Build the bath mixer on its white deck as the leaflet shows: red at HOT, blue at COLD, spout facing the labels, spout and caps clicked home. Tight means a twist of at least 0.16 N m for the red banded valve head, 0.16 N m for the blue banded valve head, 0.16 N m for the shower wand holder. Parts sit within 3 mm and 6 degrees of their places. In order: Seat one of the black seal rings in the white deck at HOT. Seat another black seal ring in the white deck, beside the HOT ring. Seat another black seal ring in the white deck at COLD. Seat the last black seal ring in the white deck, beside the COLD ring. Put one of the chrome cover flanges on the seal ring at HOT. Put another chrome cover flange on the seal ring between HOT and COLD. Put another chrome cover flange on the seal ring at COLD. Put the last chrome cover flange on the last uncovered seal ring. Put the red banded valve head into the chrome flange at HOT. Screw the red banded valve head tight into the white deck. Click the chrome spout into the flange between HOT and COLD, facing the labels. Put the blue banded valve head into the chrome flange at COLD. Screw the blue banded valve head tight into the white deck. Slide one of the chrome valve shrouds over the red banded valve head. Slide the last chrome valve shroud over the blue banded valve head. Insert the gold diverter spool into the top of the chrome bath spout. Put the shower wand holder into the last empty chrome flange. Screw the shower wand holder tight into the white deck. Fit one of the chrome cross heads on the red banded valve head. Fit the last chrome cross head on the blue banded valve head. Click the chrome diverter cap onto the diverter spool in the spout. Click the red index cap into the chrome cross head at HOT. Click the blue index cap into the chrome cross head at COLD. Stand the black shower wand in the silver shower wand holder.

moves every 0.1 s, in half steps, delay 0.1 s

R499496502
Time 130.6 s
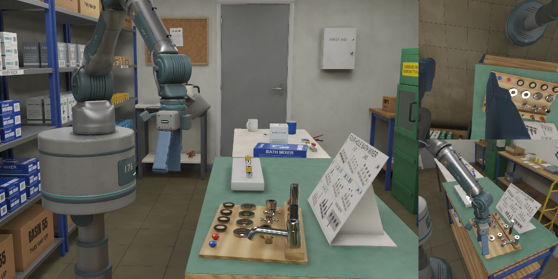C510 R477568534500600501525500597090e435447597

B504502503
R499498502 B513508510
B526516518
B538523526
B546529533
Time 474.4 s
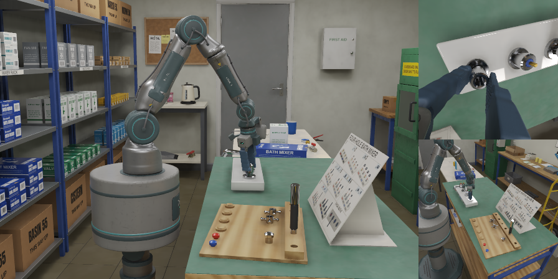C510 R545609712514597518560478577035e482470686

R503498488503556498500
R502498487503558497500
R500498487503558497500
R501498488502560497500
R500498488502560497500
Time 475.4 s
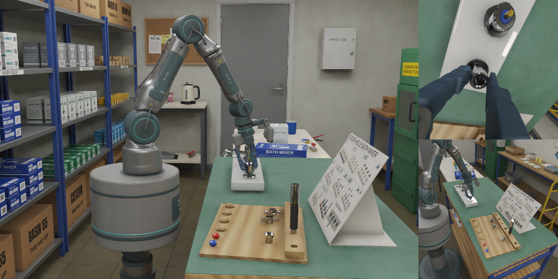C510 R547609708523597501597477504035e480469689

hold
hold
R496502494502524498500
R494502492502544498500
R494502490500550496500
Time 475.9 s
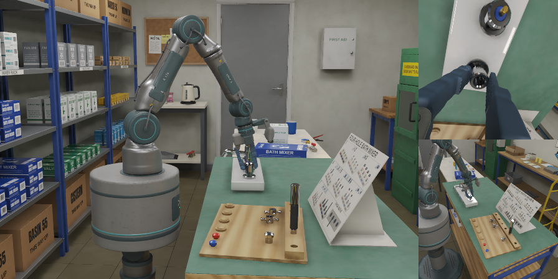C510 R547609708522598497597478490035e480469690

R493502491500546496500
R493502493501532496500
hold
hold
R495504497499504498500
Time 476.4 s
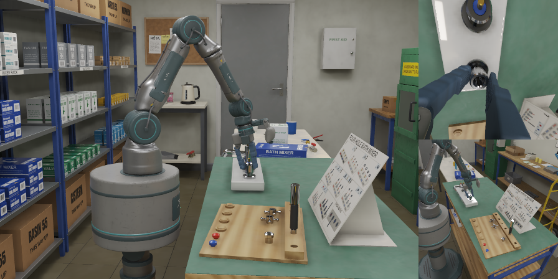C510 R547609707522597493593477470035e480470691

hold
R495504497499504498510
R495504497499502498507
hold
hold
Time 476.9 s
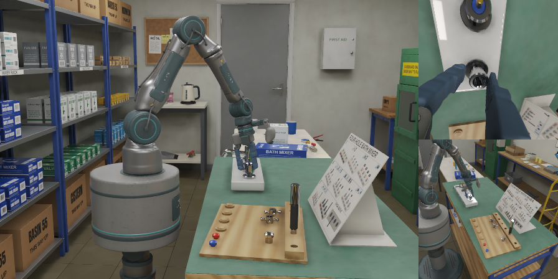C510 R547609706522597492592476470042e480470691

hold
hold
R494480500
R496460495502500499510
R500444473502494499500
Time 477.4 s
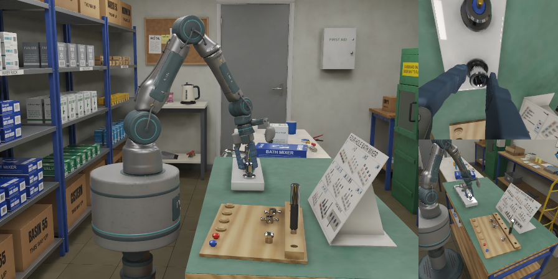C510 R547605706523597492592476470042e477468690

R500446443501486502500
R502462411501478504500
R504480391502470506500
R504492380499466506500
R503496380499466506500
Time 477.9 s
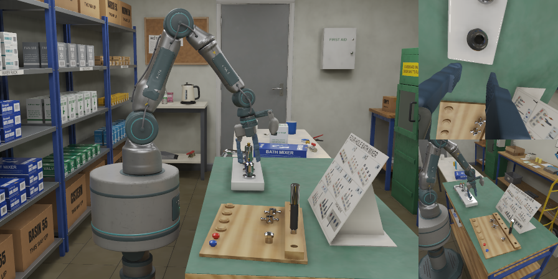C510 R548597684520598499598480490052e471464678

R502498379498466504500
R501500380498466504500
R501500380496466506500
R502500380495468506500
R502498379495468505500
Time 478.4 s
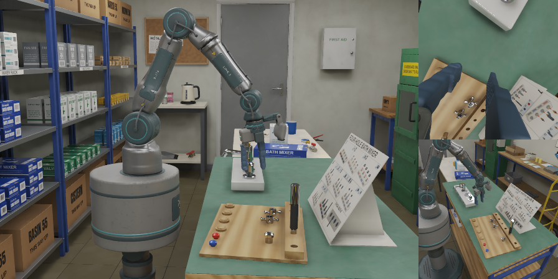C510 R549597653515599504597485520052e475466665

R501500380497466505500
R501500380497466505500
R503504380496468507500
R501510382493470506500
R502520385494472504500
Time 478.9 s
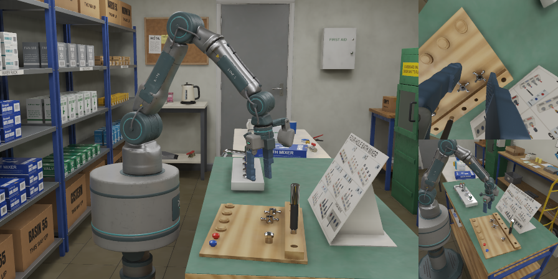C510 R550598622509599506587489548052e481471650

R501534394496478503500
R503544403496484502500
R500544431496492502500
R500532458
R499516484
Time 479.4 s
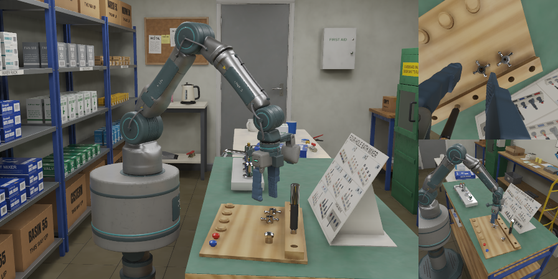C510 R551608600506600506581491558052e488481637

R498504496
hold
R499498502
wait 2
R499498504
hold
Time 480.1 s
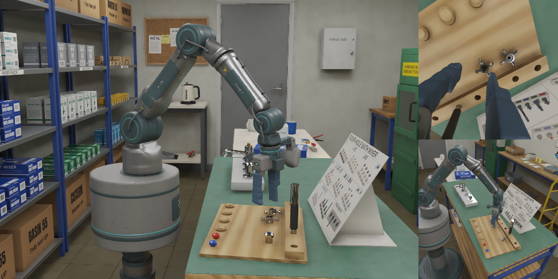C510 R551609600506600505581492558052e489481636

hold
hold
R506514509500498500500
R512534514
R515550516
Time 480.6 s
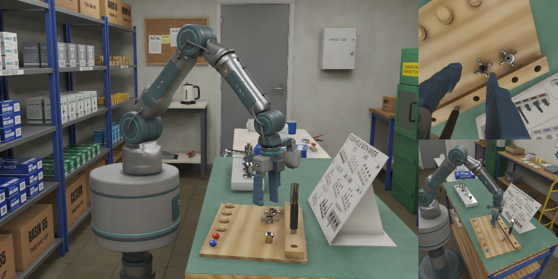C510 R552613601506600505581492559052e491483636

R514554515
R507548510498498499500
R501538506
R496528502
R497520500
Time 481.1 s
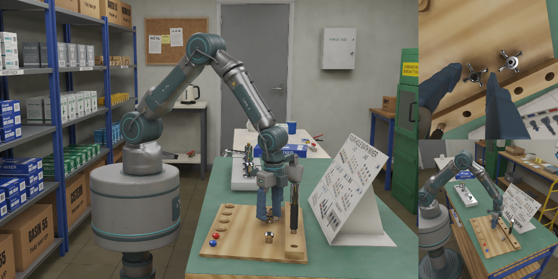C510 R554625603506600505580492560052e497489634

R496512499
R494504498
hold
hold
hold
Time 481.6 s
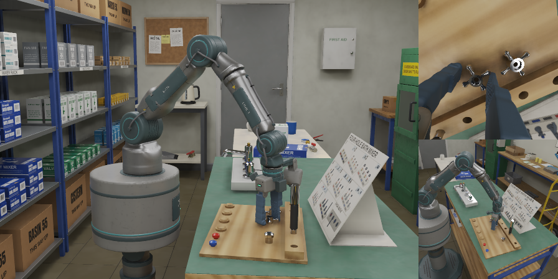C510 R554627602506600505580492559052e498490633

R499498502500500500460
R499498502500500500460
R499498502500500500460
R498496503500500500460
R498496503500500500490
R499496502498500499490
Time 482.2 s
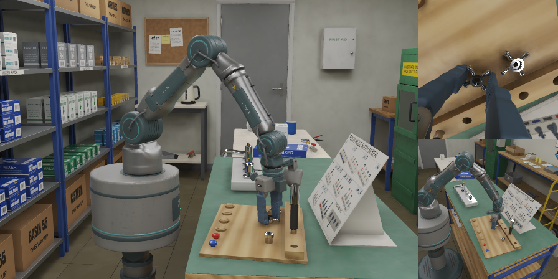C510 R554627603506600505580492559040e498490633

R497496500498500499490
hold
hold
R499498502
hold
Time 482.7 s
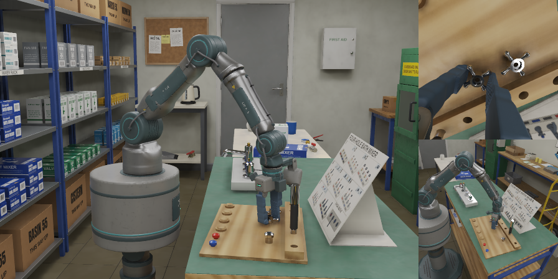C510 R554627602507600504580492559040e498490633

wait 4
R499494502
hold
hold
hold
R496470502
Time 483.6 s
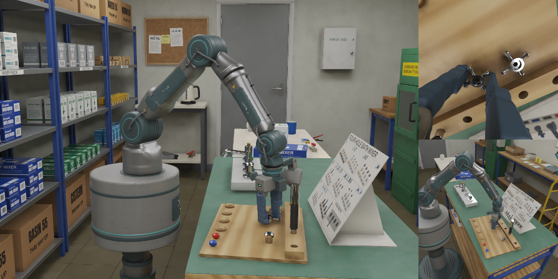C510 R554626602507600504580492559040e498490633

R496440502
R499408502
R499392502
R500380503
R498380506502500501500
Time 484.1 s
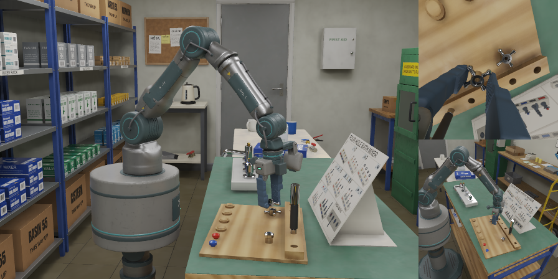C510 R553607602507600504580492559040e488479639

R498386523
R498396546
R500418574
R498444598501498498500
R494472612
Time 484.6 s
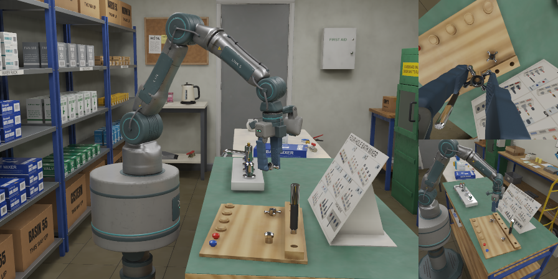C510 R553582614507600504580492559040e476469652

R494488618
R496496619503498500500
R496498619
R495498619504498498500
R496496620
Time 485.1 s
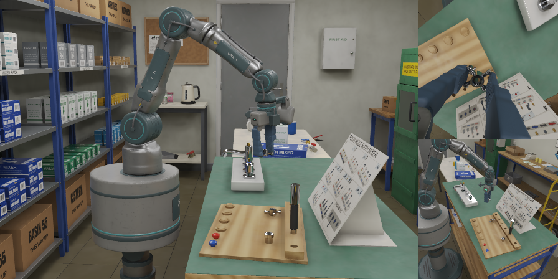C510 R552580644507600505579491561040e470464664

R496498620504498498500
R496498620
R494498619504498498500
R495498620
R495498620502496497500
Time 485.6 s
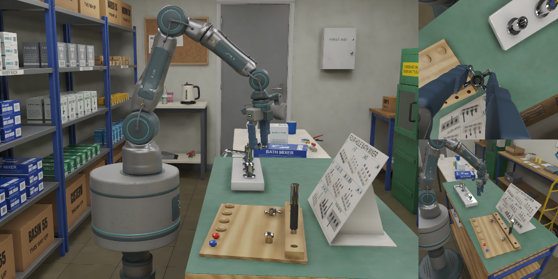C510 R551579674509599506578489562040e467463674

R496500619
R495498619
R496498620503498500500
R496498620506498499500
R495498617
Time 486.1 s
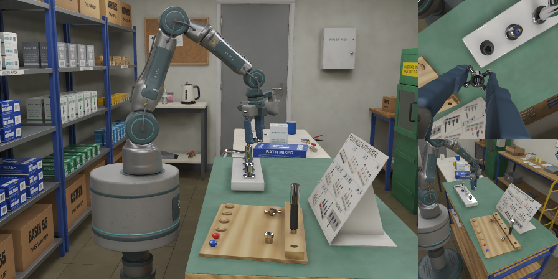C510 R550579705510599506577489563040e468463682

R495498617504498498500
R495500620
R496500618
R495500618504498498500
R495498618504496498500
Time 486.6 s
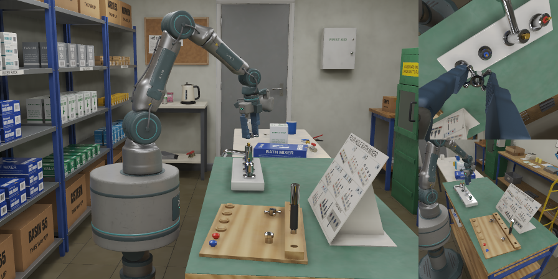C510 R549579736510599507576487564040e472466694

R495500618
R495508617
R495516614504498498500
R494528611
R495540607
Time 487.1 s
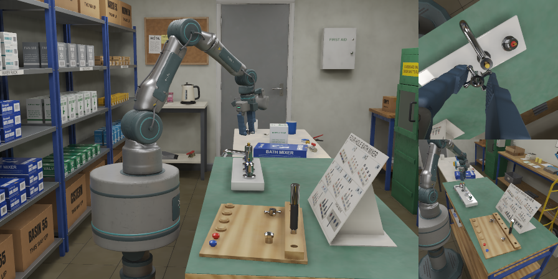C510 R548582766511599509575486565039e477474709

R497554598
R496558587
R496548563
R497534540
R498516517
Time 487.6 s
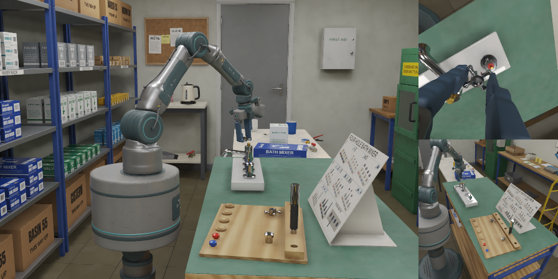C510 R547595788511599509575485565040e483484723

hold
R498498499
hold
hold
hold
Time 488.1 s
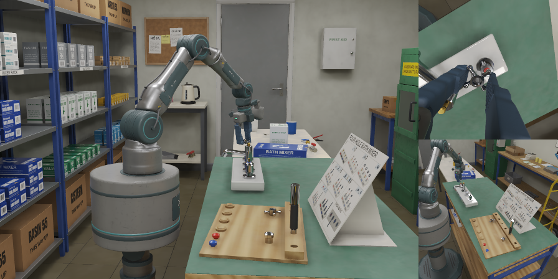C510 R547596790512599510574485565040e483485724

hold
R498496496
hold
hold
hold
R511508509
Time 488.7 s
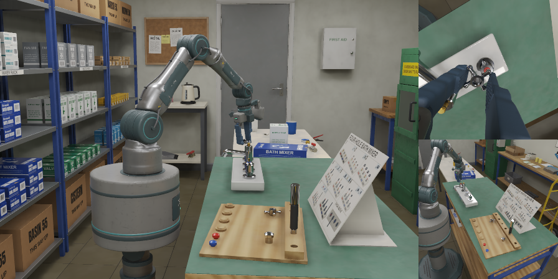C510 R547596789512599510574485565040e483485723

R523520520
R524528521
R517528514
R506520505
R500512500
